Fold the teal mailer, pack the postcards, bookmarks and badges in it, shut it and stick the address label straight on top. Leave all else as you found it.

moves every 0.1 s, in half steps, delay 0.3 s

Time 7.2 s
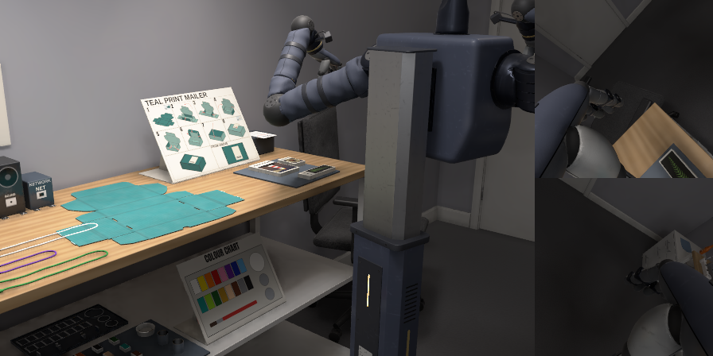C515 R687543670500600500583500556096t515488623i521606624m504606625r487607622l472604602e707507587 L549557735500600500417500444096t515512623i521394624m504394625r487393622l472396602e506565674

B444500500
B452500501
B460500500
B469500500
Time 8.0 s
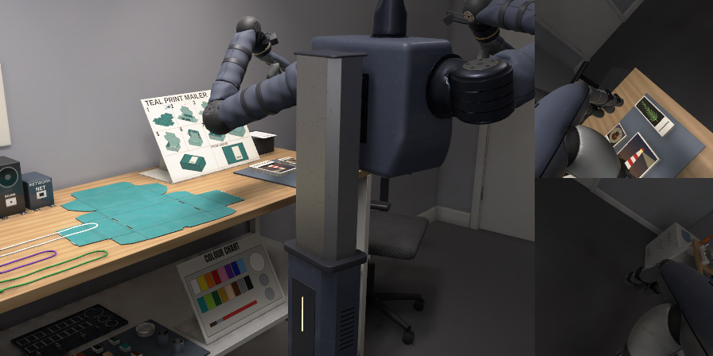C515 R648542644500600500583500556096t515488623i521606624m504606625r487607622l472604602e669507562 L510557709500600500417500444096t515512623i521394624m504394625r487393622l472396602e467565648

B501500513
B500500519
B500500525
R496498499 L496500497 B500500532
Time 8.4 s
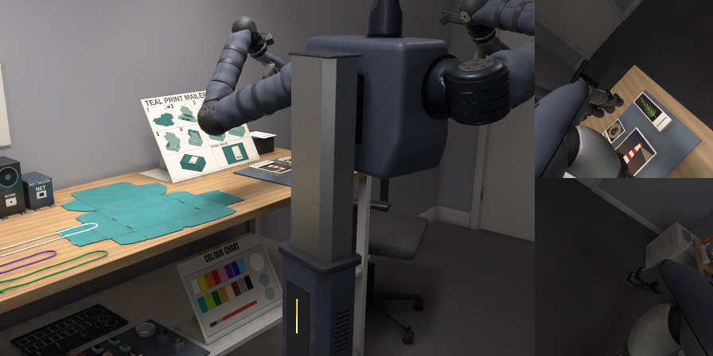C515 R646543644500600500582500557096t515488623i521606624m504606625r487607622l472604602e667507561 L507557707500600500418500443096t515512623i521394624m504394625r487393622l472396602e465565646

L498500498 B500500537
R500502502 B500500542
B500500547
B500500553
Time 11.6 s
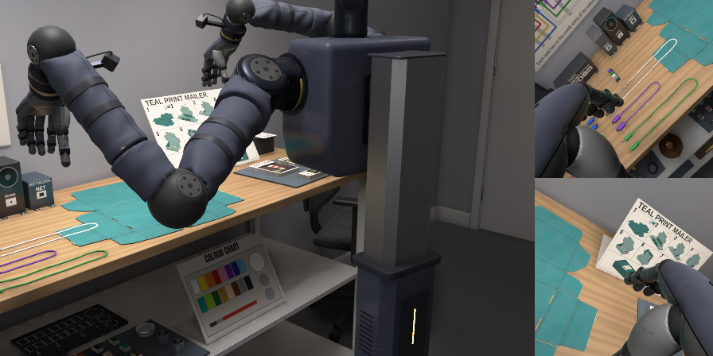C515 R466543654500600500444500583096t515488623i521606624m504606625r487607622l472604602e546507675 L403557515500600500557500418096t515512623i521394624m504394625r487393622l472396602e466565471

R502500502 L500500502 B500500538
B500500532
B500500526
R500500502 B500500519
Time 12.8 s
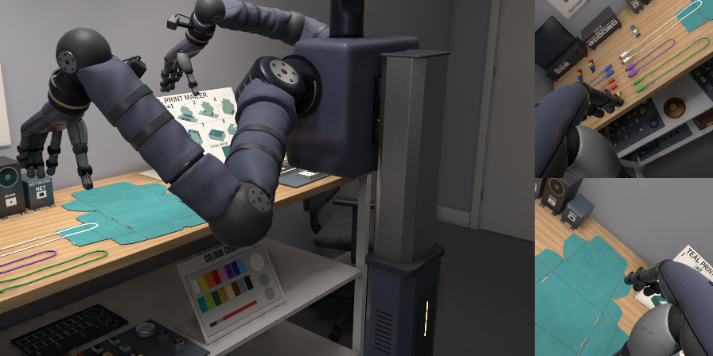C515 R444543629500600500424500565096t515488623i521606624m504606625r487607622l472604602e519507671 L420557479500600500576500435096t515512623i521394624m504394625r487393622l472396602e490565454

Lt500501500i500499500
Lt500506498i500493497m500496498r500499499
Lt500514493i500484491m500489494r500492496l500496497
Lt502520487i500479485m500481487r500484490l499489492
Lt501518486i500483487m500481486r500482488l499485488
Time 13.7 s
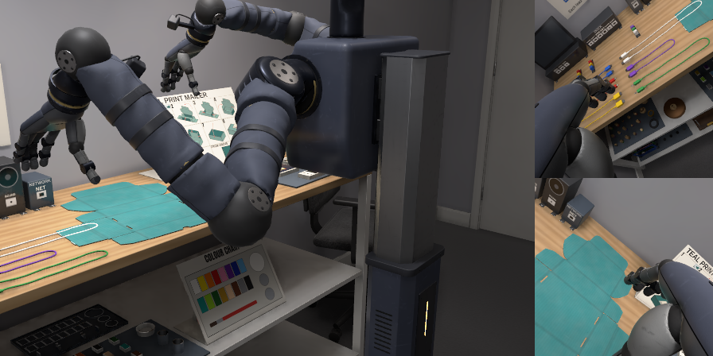C515 R444543629500600500424500565096t515488623i521606624m504606625r487607622l472604602e519507671 L419557479500600500576500435096t516534610i521374611m504374612r487376611l471384593e490565454

Rt500499500i500501500
Rt500494498i500507497m500504498r500502499 Ll499497496
Rt500486493i500514492m500512493r500508496l500504497
Rt500481487i500521486m500519487r500514491l499511492 Ll499497496
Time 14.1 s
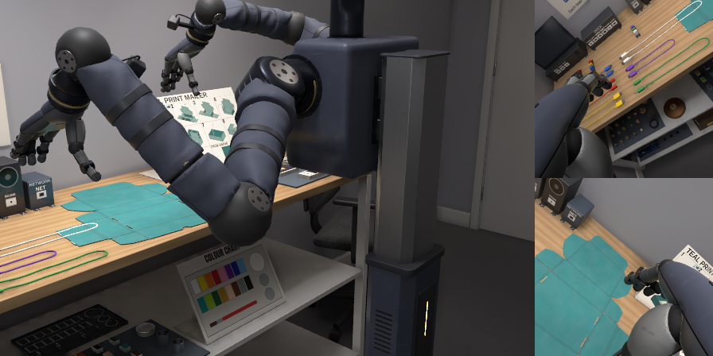C515 R444543629500600500424500565096t515488623i521606624m504606625r487607622l472604602e519507671 L419557479500600500576500435096t515536607i521370607m504370608r487370605l471380589e490565454

Rt501482486i500519485m500519486r500515489l499515488
Rt499489491r500515488l498515486 Ll499497496
Rt500496496m500506495r500511491
Rt500498498i500502498 Ll499497496
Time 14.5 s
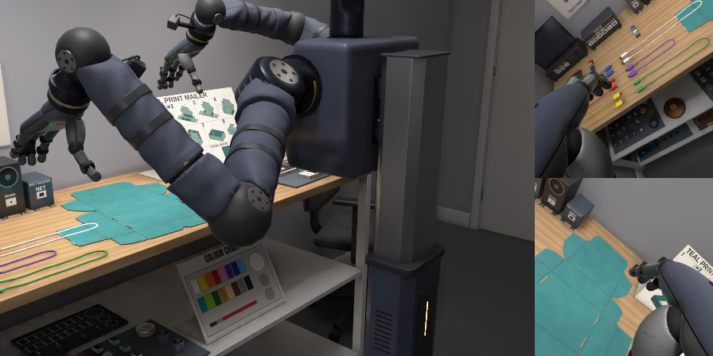C515 R444543629500600500424500565096t515472614i521622616m504621616r487617615l472610598e519507671 L419557479500600500576500435096t516536607i521370607m504370608r487369604l471379589e490565454

Rl499504496
Ll499497496
R502504498496500501500l499504495 Ll499497496
R501510494488500500500l499503496
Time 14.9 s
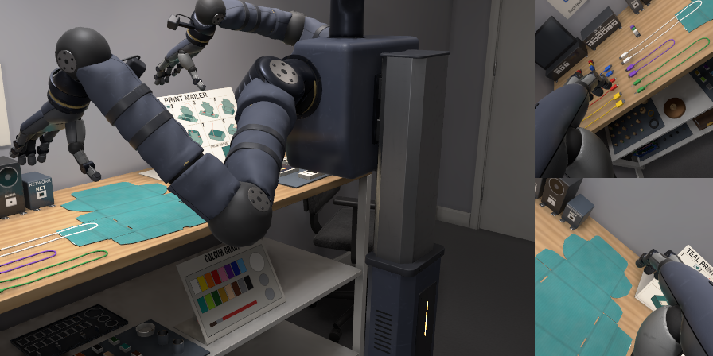C515 R444543629500600500424500565096t515464607i521630607m504630609r487630605l471620589e519507671 L419557479500600500576500435096t516536607i521370607m504370608r487369604l470379588e490565454

R502518488480500499500e506514511 Ll499497496
R504524481472502500500e508516513
R505528475464504499500e511528519
R506530469453506498500e513536522
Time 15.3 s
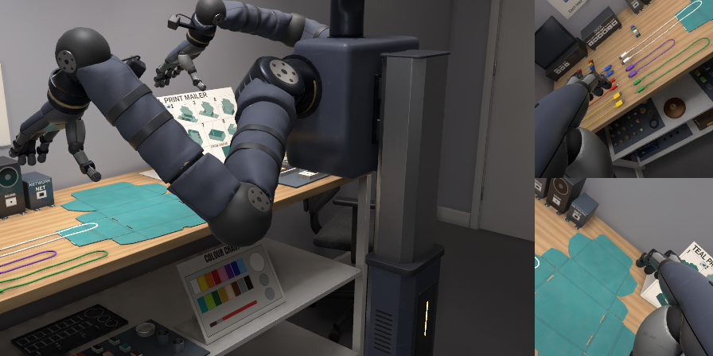C515 R445544628500600494424504565096t515463607i521630607m504630608r487631605l470623586e520509671 L419557478500600500576500435096t516536607i521370607m504370608r487369604l470378587e490565454

R509528462443508497500e520542528
R511526458435512494500e524546529
R512520456429516493500e528552531
R512508456420520492500e534558532
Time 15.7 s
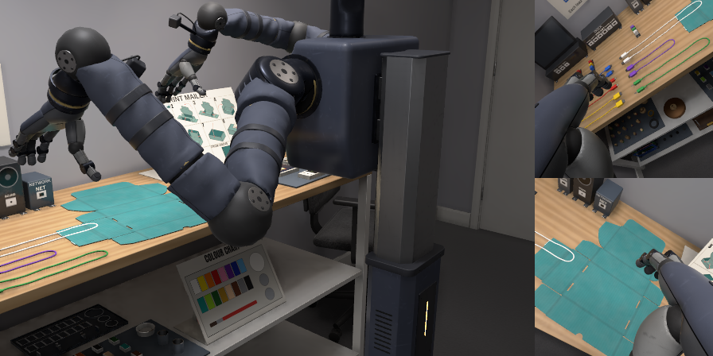C515 R446550621500594466426523563096t515463607i521630607m504630608r487631605l470623586e522514675 L419557479500600500576500435096t516536607i521370607m504370608r487369604l470377586e490565454

R513494460412526489500e541566533
R510480470405532484500e544570530
R506468485398536479500e554574529
R501460506394542476500e558576525
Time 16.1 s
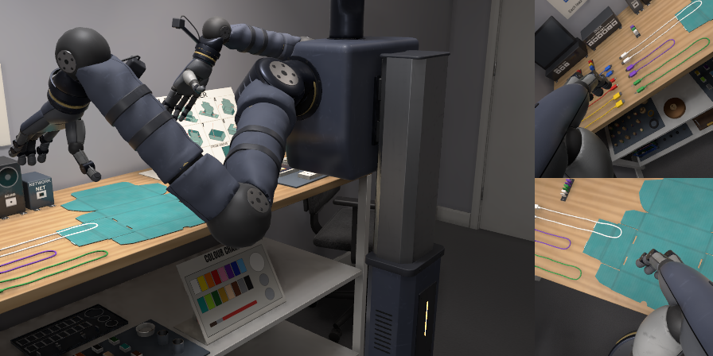C515 R448552609497562422436558549096t515463607i521630607m504630608r487631604l470623586e528525682 L419557479500600500576500435096t516536607i521370607m504370608r487369604l470377586e489565453

R494454533391548470500e570576523
R488458562386552465500e575576518
R482466595382556461500e580568514
R482486627381560457500e588566509
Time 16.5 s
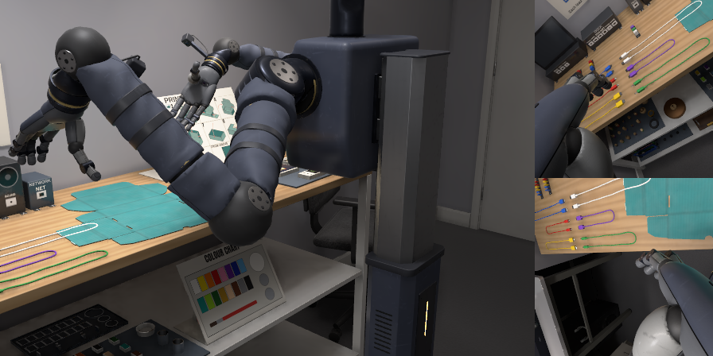C515 R448543607475496403456590508096t515463607i521630607m504630608r487631604l470623585e538540688 L419557479500600500576500435096t516536607i521370607m504370608r487369604l470377586e490565454

R488512655379562453500e593562504
R499544674379564451500
R515580688378568449500
R537614689380570449500
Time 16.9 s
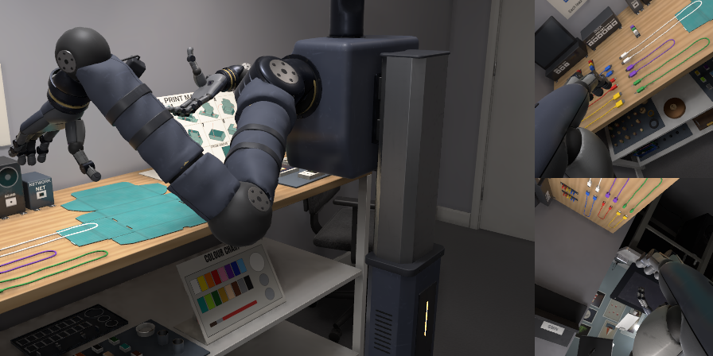C515 R443535626437447443472583453096t515463607i521630607m504630608r487631604l470624585e555554691 L419557479500600500576500435096t516536607i521370607m504370608r487369604l470377586e490565454

R562644681384574449500
R588664664389576450500
R607668639391578454500e582510483
R611654608394580460500
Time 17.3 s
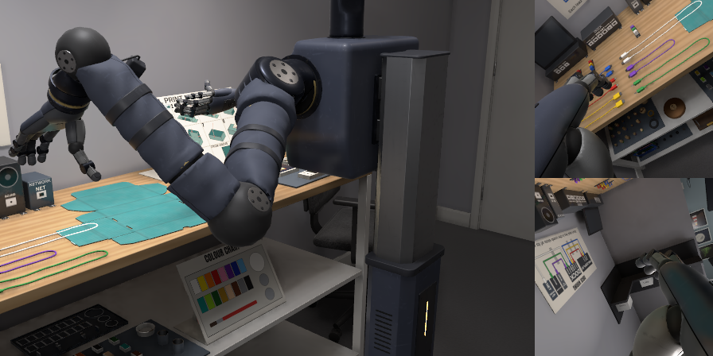C515 R447555673412471538455525414096t515463607i521630607m504630608r487631604l470624585e576563690 L419557479500600500576500435096t516536607i521370607m504370608r487369604l470377586e490565454

R609636578397582467500
R603620549404582472500
R579604516411578480500e503512494
R528576484422568492500e467520498
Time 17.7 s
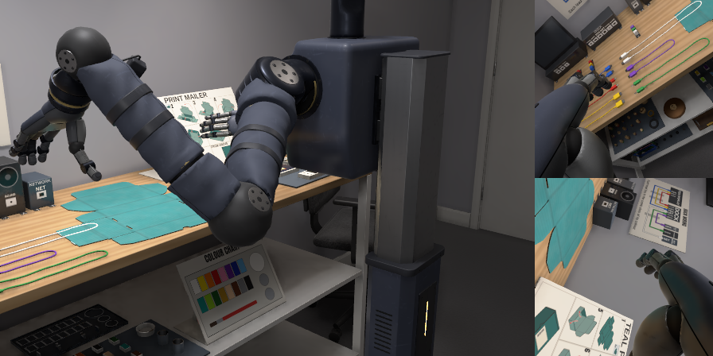C515 R470591702449543574415487449096t515463607i521630607m504630608r487631604l470624585e593565686 L420557479500600500576500435096t516536607i521370607m504370608r487369604l470377586e490565454

R477548463438558502500e436528500
R447526452448550505500e419528501
R443516449456546506500e417522499
R449510448462542505500e421514498
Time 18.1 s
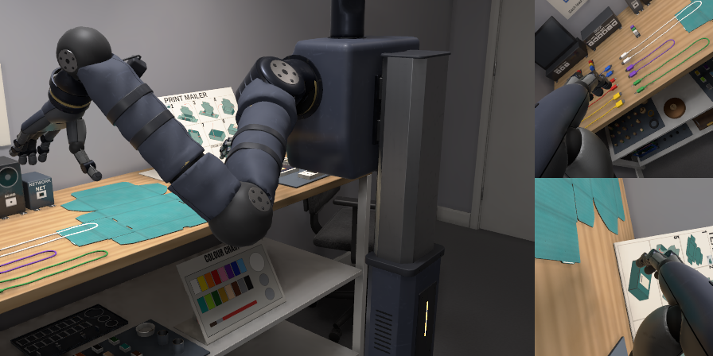C515 R484611703487584552402483504096t515463607i521630607m504630608r487631604l470624585e594568685 L420557479500600500576500435096t516536607i521370607m504370608r487369604l470377586e490565454

R455506451468538504500e427510496
R460502455472534502500e433506495
R462498459478532501500e439504494
R467496464482528500500e445500495
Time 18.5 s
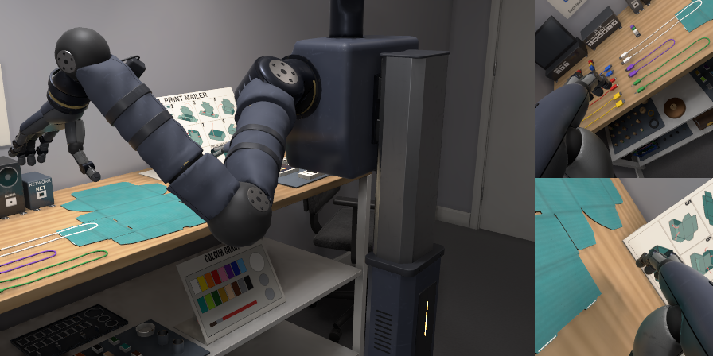C515 R473616690497598521412488546096t515463607i521630607m504630608r487631604l470624585e577573685 L419557479500600500576500435096t516536607i521370607m504370608r487369604l470377586e490565454

R473496467486524502500e455498494
R478494473488520502500e463498495
R483494478492516501500e469498494
R488496483494512499500e477500495
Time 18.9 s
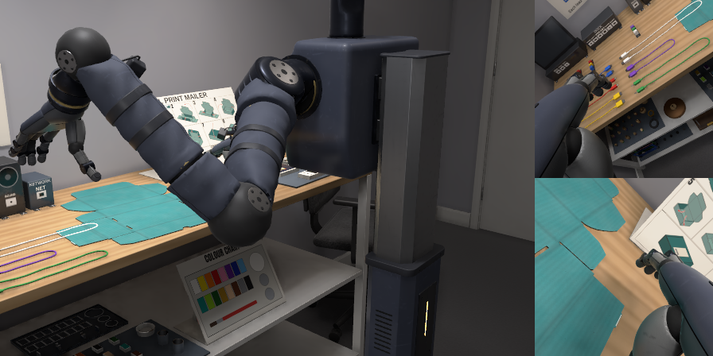C515 R466616682499600506423495564096t515463607i521630607m504630608r487631604l470624585e564574684 L419557479500600500576500435096t516536607i521370607m504370608r487369604l470377586e490565454

R493498491496508501500e486498498
R497500496
hold
hold
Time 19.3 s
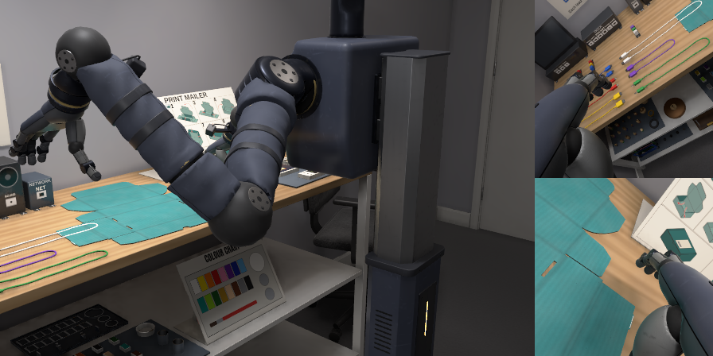C515 R462615677499600499433500574096t515463607i521630607m504630608r487631604l470624585e557573682 L419557479500600500576500435096t516536607i521370607m504370608r487369604l470377586e490565454

R500500500
L498502500
L496506503502500500500
L493512507504498497500
L491520509503498496500e493512507
L486526514505496493500e487518512
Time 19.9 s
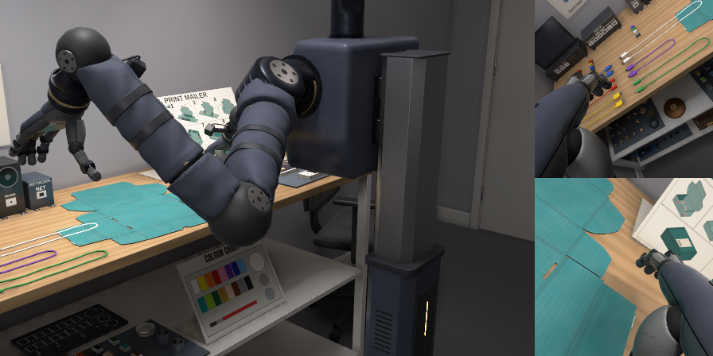C515 R462615677498600499433500574096t515463607i521630607m504630608r487631604l470624585e557573682 L419557479500600500576500435096t516536607i521370607m504370608r487369604l470377586e490565454

L481532521507496493500e486522514
L477540525507496493500e488522514
L476546529509496491500e484528518
L473550538509496489500e479530521
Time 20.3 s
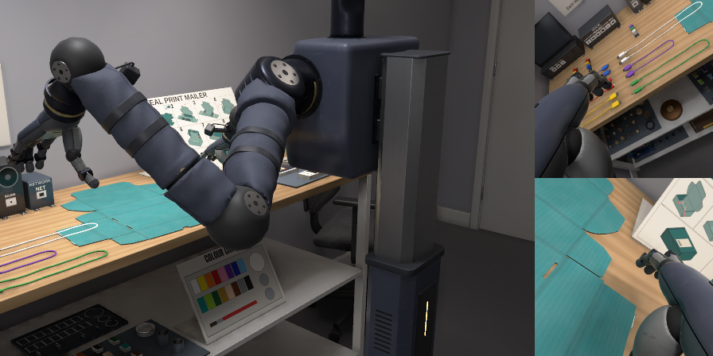C515 R462615677498600499433500574096t515463607i521630607m504630608r487631604l470624585e557573682 L417561481503600503577499436096t516536607i521370607m504370608r487369604l470377586e488567455

L470554546511496489500e475532525
L469556555509496489500e473534528
L466558563509498489500e472534532
L467560571509498489500e468534536
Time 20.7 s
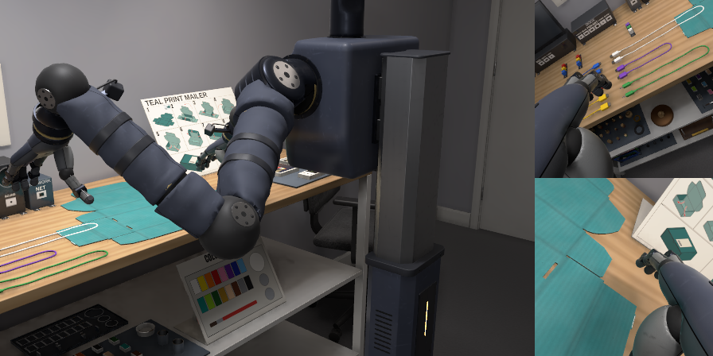C515 R462615677498600499433500574096t515463607i521630607m504630608r487631604l470624585e557573682 L413569486509599509579498438096t516536607i521370607m504370608r487369604l470377586e484573459

L468560579509498489500e467534539
L469558589507500489500e463532541
L468554597505502489500e460528546
L471552603503502492500e458526548
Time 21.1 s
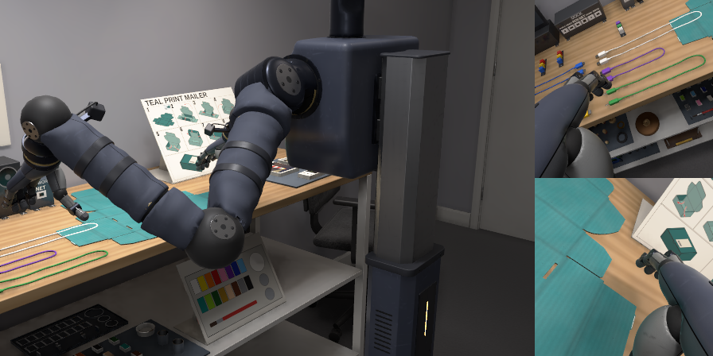C515 R461615677498600499433500574096t515463607i521630607m504630608r487631604l470624585e557573682 L406583501519597516580494440096t516536607i521370607m504370608r487369604l470377586e478579465

L476548608501504492500e456524550
L481542613499506494500e456522552
L483536615497506496500e454516552
L485532617496506499500e456512552
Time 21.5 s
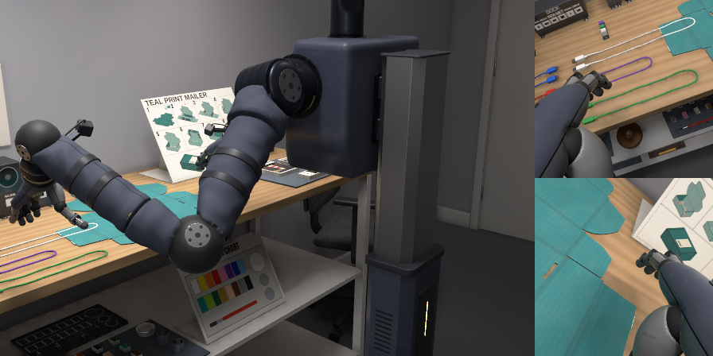C515 R461615677498600499433500574096t515463607i521630607m504630608r487631604l470624585e557573682 L400595521528594519578489439096t516536607i521370607m504370608r487369604l470377586e470585474

L489526614496506501500
L493520612495508505500
L498516607495508507500
L499510603493508507500e460494548
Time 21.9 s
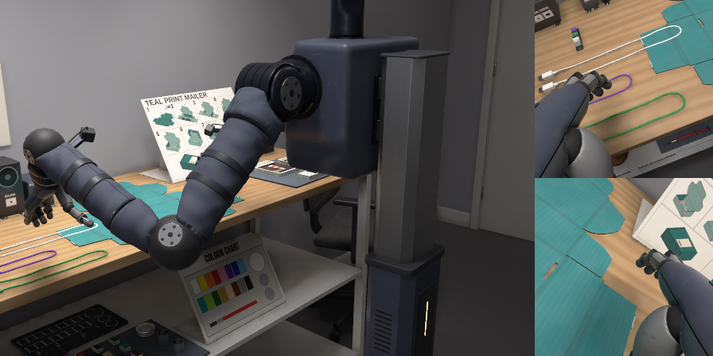C515 R462615677498600499433500574096t515463607i521630607m504630608r487631604l470624585e557573682 L396603545533593515575484435096t516536607i521370607m504370608r487369604l470377586e459588486

L501508597493508507500e459488544
L501504587493508511500e463486541
L504504580493508511500e469488540
L503502572494506513500e470486536
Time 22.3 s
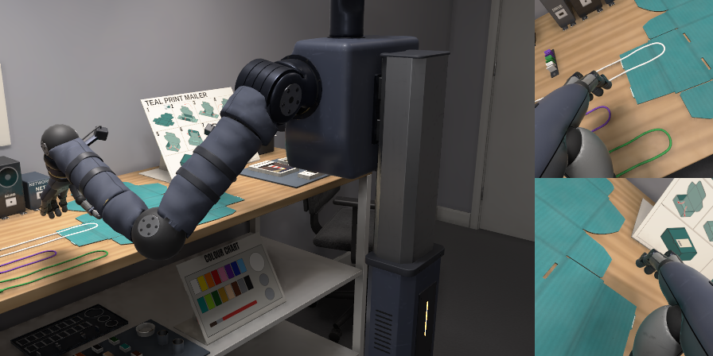C515 R462615677498600499433500574096t515463607i521630607m504630608r487631604l470624585e557573682 L395607568531595508571483432096t516536607i521370607m504370608r487369604l470377586e450588497

L502500564494506513500e472484534
L503498556494506513500e476484529
L502498548493504511500e477484527
L503498540495504511500e481486523
